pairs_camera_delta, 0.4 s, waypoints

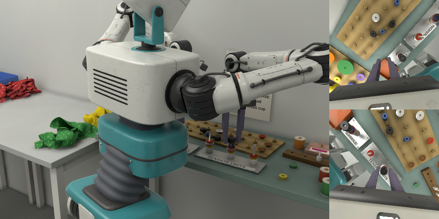R 221 97 1276, -1 94 33, 99 -5 16, 34. L 56 34 1431, 0 95 33, 23 32 -92, 26. Base. Camera 585, 0 -95 -33

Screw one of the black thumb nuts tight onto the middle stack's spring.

R: position x=+0 y=+0 z=+0 rotation rx=+0.1 ry=-0.4 rz=-0.3 grip=-20 | L: position x=+0 y=+0 z=+0 rotation rx=+0.1 ry=-0.3 rz=-0.2 | base forward=-1 left=+0 turn_left=+0.0
